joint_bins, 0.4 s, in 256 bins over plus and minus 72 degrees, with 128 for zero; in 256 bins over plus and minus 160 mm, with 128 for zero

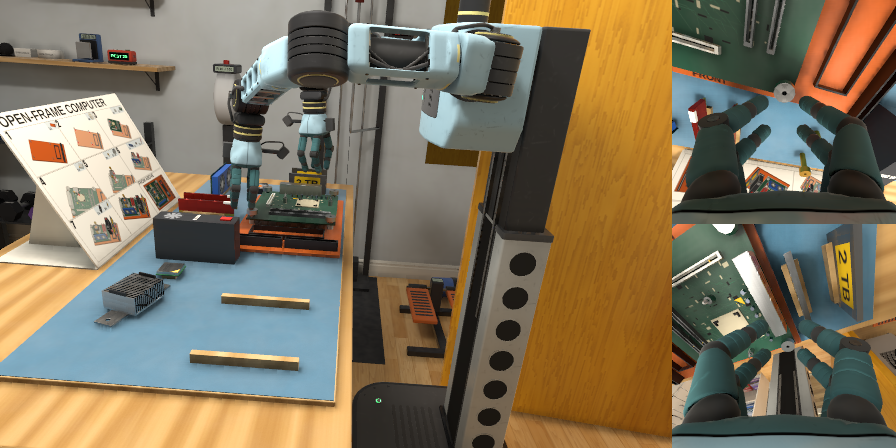R joints 100 51 -110 124 -87 76 3, 366 -156 113, -8 3 -100, -37 -93 0, 30, tips 19 -23 131, 19 23 131, -19 23 131, -19 -23 131. L joints 94 19 -111 85 91 -70 -9, 511 59 77, 8 2 -100, -27 96 0, 31, tips 18 23 131, 19 -24 131, -19 -23 131, -19 23 131. Torso joints 747. Base. Camera 289 1030 396, 1 -94 -35, -100 -4 6

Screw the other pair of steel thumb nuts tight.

129 128 125 136 124 130 87 69 128 128 128 128 128 128 128 128 128 128 128 128 128 128 128 128 128 128 128 70 128 128 128 128 128 128 128 128 128 128 128 128 129 128 128 128
